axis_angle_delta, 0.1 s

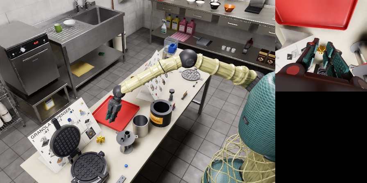R 1059 -174 958, 33 18 -93, -67 73 -10, 24. Base. Camera 906 831 2077, -3 -75 -66, -100 5 -1

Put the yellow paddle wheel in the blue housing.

position: 1.4 4.0 -2.7; rotation: 0.40 0.02 -0.92 11.4
